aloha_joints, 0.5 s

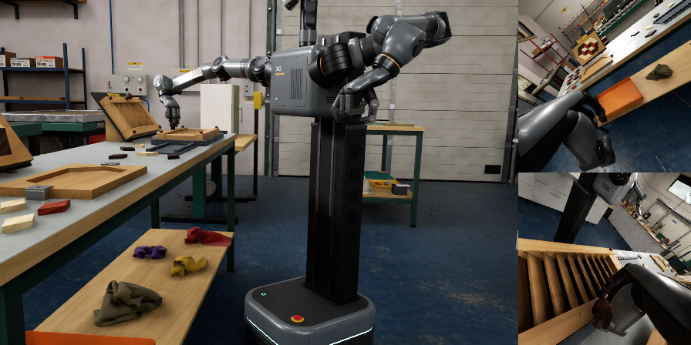R joints 43 97 -94 35 -20 105 28, 320 -677 933, 1 2 -100, 1 100 2, 26, tips 17 22 124, 25 65 125, 6 65 125, -13 40 67. L joints 84 147 -97 118 133 -54 -51, 322 548 995, 1 0 -100, -91 42 -1, 12, tips 18 -27 107, 26 -66 109, 6 -44 75, -13 -40 67. Torso joints 618. Base. Camera 1056 1315 1051, -52 -84 -17, -85 52 2
[1.461, 2.559, -1.701, 2.065, 2.323, -0.943, -0.886, 0.12, 0.018, -0.027, 0.107, 0.026, -0.066, 0.109, 0.006, -0.044, 0.075, -0.013, -0.040, 0.067, 0.751, 1.691, -1.646, 0.603, -0.352, 1.836, 0.490, 0.27, 0.017, 0.022, 0.124, 0.025, 0.065, 0.125, 0.006, 0.065, 0.125, -0.013, 0.040, 0.067, 0.618, 0.000, 0.000, 0.000]

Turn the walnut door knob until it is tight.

[1.460, 2.559, -1.699, 2.067, 2.322, -0.942, -0.884, 0.12, 0.018, -0.027, 0.107, 0.026, -0.066, 0.109, 0.006, -0.043, 0.074, -0.013, -0.040, 0.067, 0.693, 2.120, -1.764, 1.323, 0.157, 1.050, 1.129, 0.07, 0.022, 0.067, 0.104, 0.023, 0.044, 0.116, 0.006, 0.043, 0.114, -0.013, 0.040, 0.063, 0.618, 0.000, 0.000, 0.000]
